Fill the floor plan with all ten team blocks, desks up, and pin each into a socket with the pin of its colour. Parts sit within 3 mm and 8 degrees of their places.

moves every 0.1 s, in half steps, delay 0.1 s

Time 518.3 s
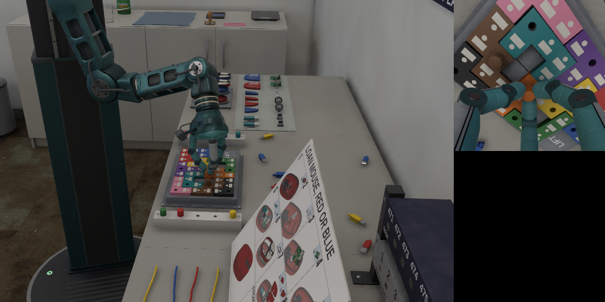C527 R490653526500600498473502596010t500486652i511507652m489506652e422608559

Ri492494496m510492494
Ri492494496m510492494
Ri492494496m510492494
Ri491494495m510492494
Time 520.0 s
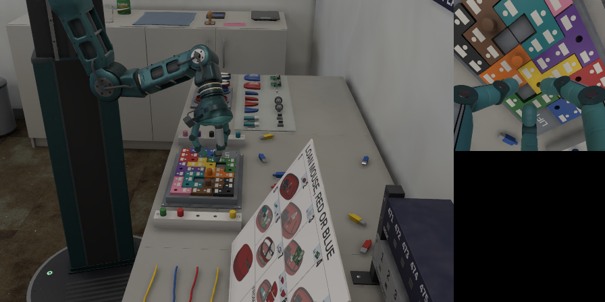C527 R493647537499600499460501592030t500477652i520512652m480512653e423608561

R519502623502454501500
R519500621503454499500
R515500615503458499500
R512502606503462499500
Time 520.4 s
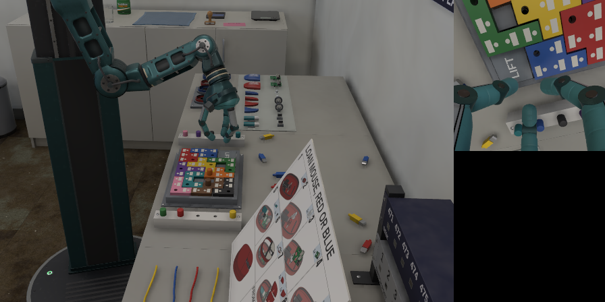C527 R497647564499600499431500572031t500476652i520512652m479512653e423608568

R508508581503470499500
R504514554503480499500
R502516526503490499500
R499512508
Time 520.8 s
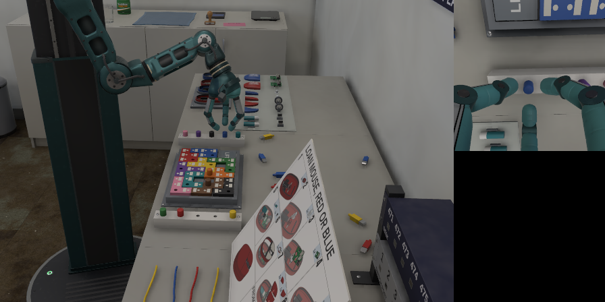C527 R499649582499600499416500555031t500476652i520512652m479512653e423608573

R500506500
hold
hold
R500500500
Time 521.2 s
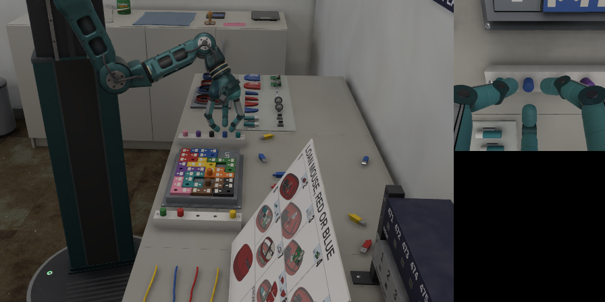C527 R499651583500600500416500554031t500476652i520512652m479512653e423608573

R500502500t500503500i498499500m503498499
R501510498t500505500i496498500m505497499
R501518498m505497500
R501520498t500505500i496498500m504498500
R498520499t500505500i496498500m504498500
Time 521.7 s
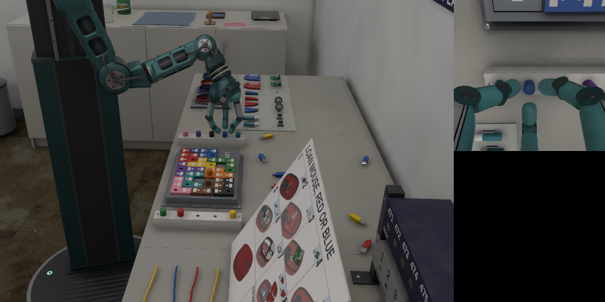C527 R499653583500600500416500554023t500480652i518510652m483510652e423608573

R500512500t500505500i496498500m505497500
Rt500505500i496498500
R500500500t500505500i496497500m504497500
Rt500501500i496497500m501500500
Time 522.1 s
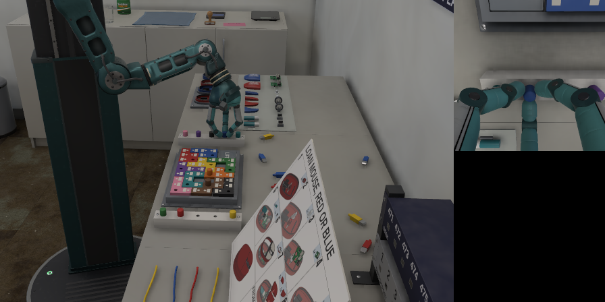C527 R499655583500600500416500554014t500486653i514508653m487507653e422608573

Rt500503499i496498498m505497498
Rt500507496i491495494m510494494
R500500500t500509495i490494493m512493493
R500494500
R500486500
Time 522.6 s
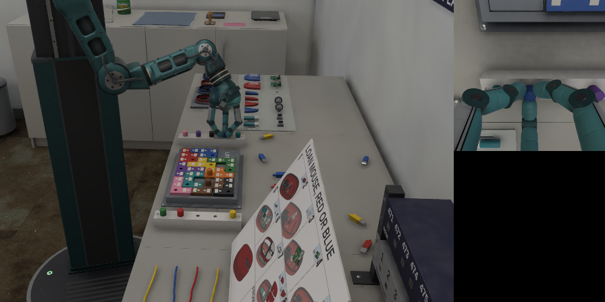C527 R499655583500600500416500554010t500487652i512507652m489507653e422608573

R500472500
R501462498
R497458490500502500500
R495458477500506500500t500509496i489494494m512493493
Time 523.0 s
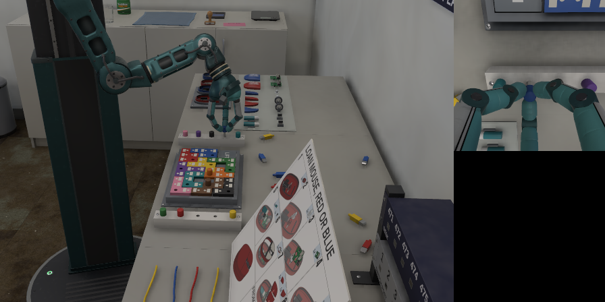C527 R499650583500600500416500554010t500487652i512507652m489507652e423608573

R490468454500512500500
R486480432499520502500
R478490412499526502500t500509495
R473498402500528500500t500510495i488493493m513492492
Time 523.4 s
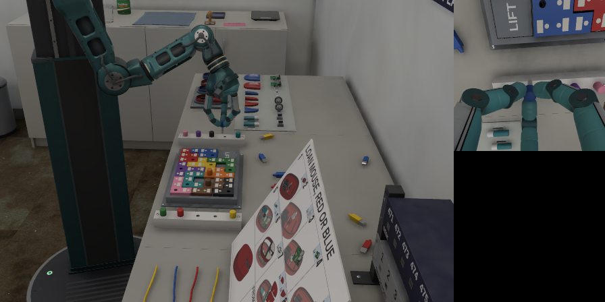C527 R497643573500600500421500561010t500487652i512507652m489506652e423608570

R474506410500526500500
R478512431498520499500t500511494i486492492m514491491
R485516457498514499500
R493520478
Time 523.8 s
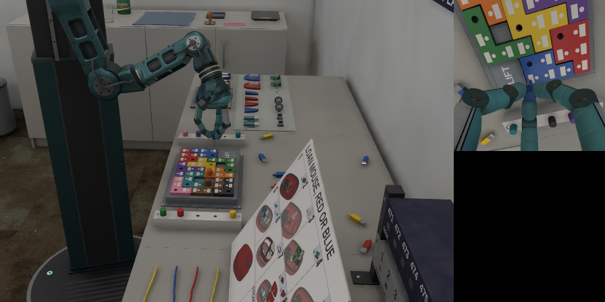C527 R492644555500600500434500575010t500487652i512507652m489506652e419610565

R497518490
R499512497
R500506500
hold
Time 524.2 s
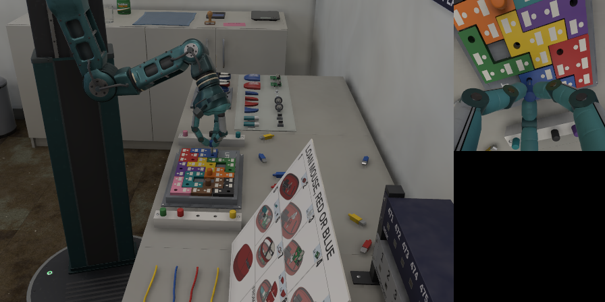C527 R491647551500600500436500577010t500488652i512507652m489506652e417610565

R500500500500502500500
hold
hold
hold
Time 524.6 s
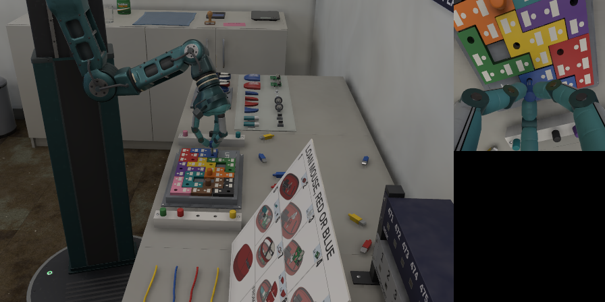C527 R491648551500600500437500577010t500488652i512507652m489506652e417610565

R502502501501500498500
R502504501
R500508500503500499500
R500510500
R500512500
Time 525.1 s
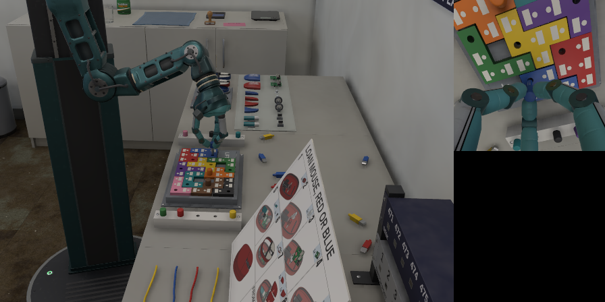C527 R491649552501600501437500577010t500488652i512507652m489506652e416610564

R500512500
R500512500
R500510500
R500510500
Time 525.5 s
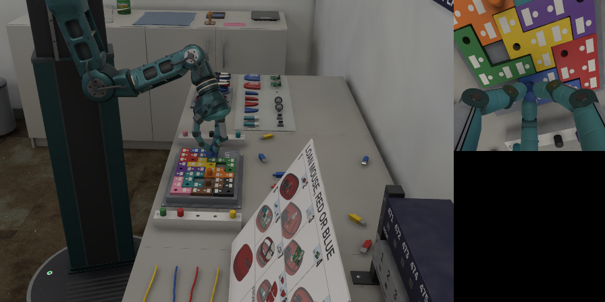C527 R491651552501600501437500577010t500488652i512507652m489506652e416610564

R500512500
R500512500
R500510500
hold
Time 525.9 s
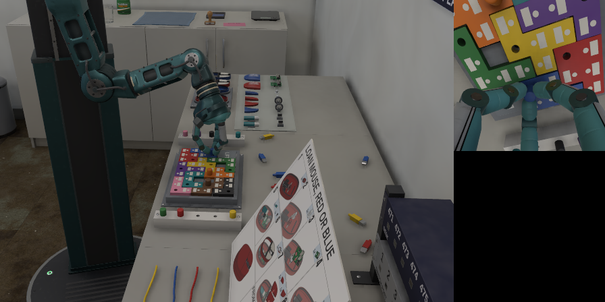C527 R491654552501600501437500577010t500488652i512507652m489506652e415610564

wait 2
Rt500506497i493496496m507495496
R500498500t500501500i499500500m501500500
Rt500499500i501500500m499500500
R500496500t500498500i501501500m499501500
R500492500t500498499i502501499m498501499
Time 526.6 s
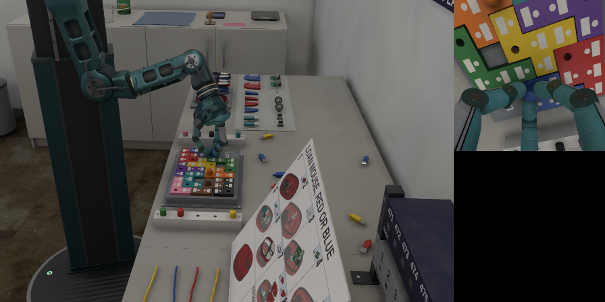C527 R491654552501600501437500577012t500486652i513508652m488507653e415610564

R499486502t500497499i502501499m498501499
R497478508500498500500t500492500i507504500m492504500
R494472517500494500500
R489474538499490502500t500494501i505503501
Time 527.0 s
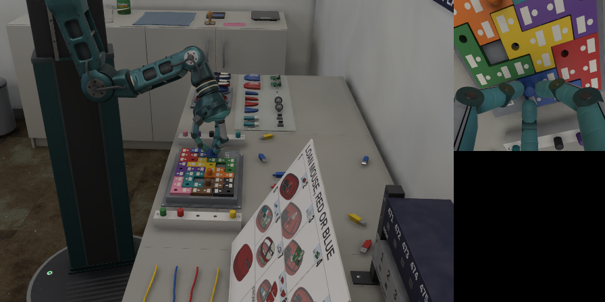C527 R491651552501600501436500577019t500482652i516509651m485509652e415610565

R481480561499484502500
R472488581497478501500
R465496594497474501500
R464504591499474502500
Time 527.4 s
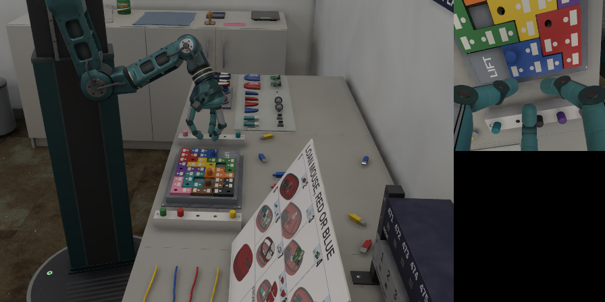C527 R487647565501600500428500569031t500477652i520512652m479512653e412611567

R468508580502476501500
R476512557502484501500
R486514535502490501500
R492514516502494501500
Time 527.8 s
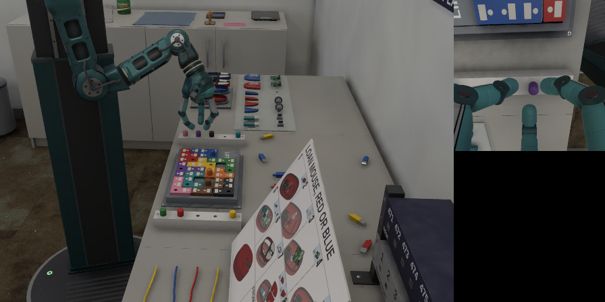C527 R480648582500600499417501556031t500477652i520512652m479512653e407612569

R498512506
R500506500
hold
hold
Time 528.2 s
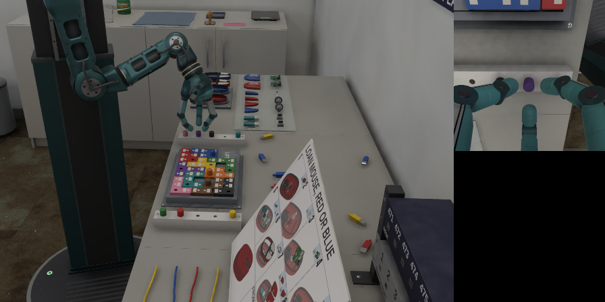C527 R479651584500600500416500554031t500477652i520512652m479512653e406612568

hold
R500510500t500505500i496498500m505497500
R501518498
R501522498t500505500i496498500
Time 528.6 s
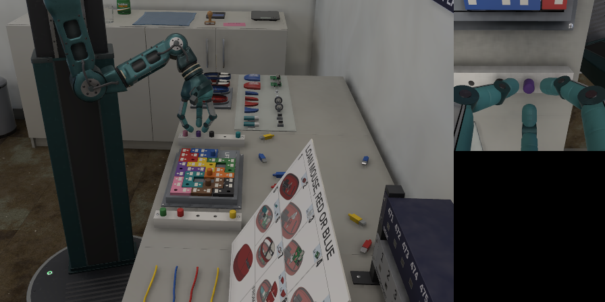C527 R479652584500600500416500554027t500479653i519511653m481511653e406612568

R500520500t500505500i496497500m505497500
R500512500t500505500i496498500m505497500
Rt500505500i496497500m505497500
Rt500505500i495497500m505497500
